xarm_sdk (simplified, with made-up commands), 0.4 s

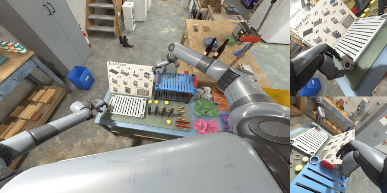R 651 -210 283, -2 4 -100, 35 94 3, 37, tips 17 19 123, 26 73 125, 6 73 124, -13 42 61. L 505 268 107, 0 0 -100, -78 62 0, 19, tips 16 -22 123, 26 -71 125, 6 -44 75, -13 -40 66. Base. Head -10 59. Camera 117 -11 856, 51 -9 -86, -17 -99 0
right.set_servo_cartesian([650.6, -209.9, 282.9, 178.4, -1.9, 159.7])
right.set_gripper_position(328)
right.move_thumb(16.7, 19.4, 123.4)
right.move_index(25.9, 73.2, 124.7)
right.move_middle(5.6, 72.8, 124.4)
right.move_ring(-13.3, 41.6, 61.5)
left.set_servo_cartesian([505.1, 267.8, 106.6, -180.0, 0.3, -128.3])
left.set_gripper_position(166)
left.move_thumb(16.2, -22.0, 123.1)
left.move_index(25.7, -71.0, 124.8)
left.move_middle(5.6, -43.6, 75.2)
left.move_ring(-13.1, -40.0, 66.3)
base.move(0.0, 0.0, 0.0)
head.move(-9.7, 58.9)

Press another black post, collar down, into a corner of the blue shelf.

right.set_servo_cartesian([619.5, -184.8, 290.4, 179.0, -1.8, 145.1])
right.set_gripper_position(424)
right.move_thumb(16.7, 14.4, 123.1)
right.move_index(26.2, 79.2, 124.6)
right.move_middle(5.6, 79.3, 124.5)
right.move_ring(-13.3, 40.6, 66.1)
left.set_servo_cartesian([505.1, 267.6, 106.7, -180.0, 0.4, -128.3])
left.set_gripper_position(168)
left.move_thumb(16.3, -22.0, 123.1)
left.move_index(25.4, -71.6, 124.8)
left.move_middle(5.6, -43.6, 74.9)
left.move_ring(-13.2, -39.9, 66.3)
head.move(-9.5, 58.8)
